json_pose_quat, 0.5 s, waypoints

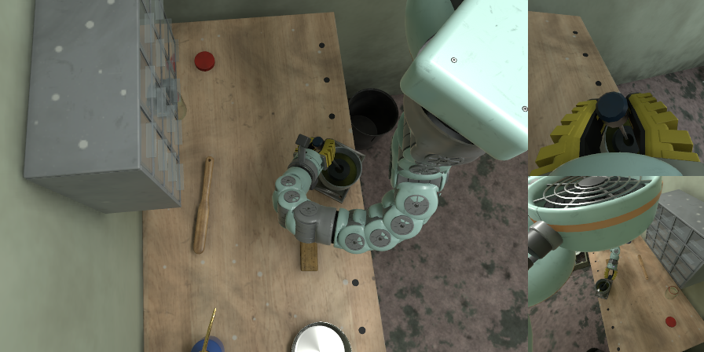R 225 -145 1054, -88 -13 -46, -36 82 45, 22. Camera 565 -49 1980, -20 -16 -97, -64 77 1
{"arm": {"position": [0.225, -0.145, 1.054], "rotation": [0.507, 0.283, -0.808, -0.101], "gripper": 0.022}}

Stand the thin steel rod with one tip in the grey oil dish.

{"arm": {"position": [0.226, -0.149, 1.051], "rotation": [0.506, 0.289, -0.805, -0.111], "gripper": 0.058}}
